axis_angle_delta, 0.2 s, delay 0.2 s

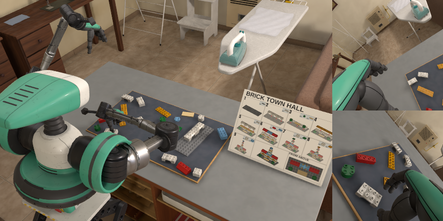R 438 116 68, 0 1 -100, 95 33 0, 43, tips 15 18 124, 24 76 125, 7 76 126, -10 40 66, -21 39 59. L 557 216 446, 0 0 -100, -100 0 0, 96, tips 15 12 123, 21 -106 124, 4 -106 125, -13 -107 122, -28 -104 102. Base. Camera -446 -755 1148, 65 41 -64, 47 -88 -8

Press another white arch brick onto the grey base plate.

right position: -1.0 2.6 -1.0; rotation: -0.01 0.00 -1.00 4.3; thumb: 0.0 0.0 0.0; index: 0.0 0.0 0.0; middle: 0.0 0.0 0.0; ring: 0.0 0.0 0.0; little: 0.0 0.0 -0.1
left position: 0.0 0.0 0.0
base: 0.0 0.0 0.0
